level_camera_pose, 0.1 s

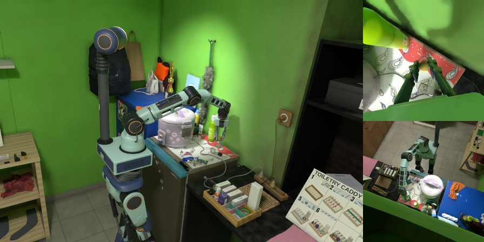R 346 836 1783, 6 97 25, 98 -1 -19, 28. Base. Camera 920, 3 38 93, 100 -8 0
R586709696506597525598499481028 B500500500

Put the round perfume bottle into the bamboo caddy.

R586701693506597525598499481001
